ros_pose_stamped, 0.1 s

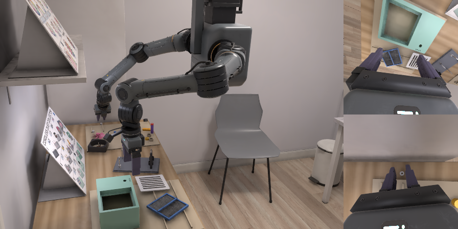R 532 -543 870, 11 -56 -82, -98 -20 0, 28. L 455 370 1038, 0 0 -100, 17 -98 0, 94. Base. Camera 582 1425 1653, -24 -90 -36, -97 24 2
right_pose: {position: {x: 0.5318, y: -0.5433, z: 0.8696}, orientation: {x: 0.737, y: -0.605, z: 0.233, w: 0.190}}
right_gripper: {position: 0.0277}
left_pose: {position: {x: 0.4552, y: 0.3695, z: 1.0384}, orientation: {x: 0.996, y: 0.087, z: 0.002, w: 0.000}}
left_gripper: {position: 0.0940}
base: {forward: 0.0000, left: 0.0000, turn_left: 0.000}

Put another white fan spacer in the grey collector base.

right_pose: {position: {x: 0.5321, y: -0.5436, z: 0.8667}, orientation: {x: 0.737, y: -0.605, z: 0.233, w: 0.190}}
base: {forward: -0.0001, left: 0.0001, turn_left: 0.000}
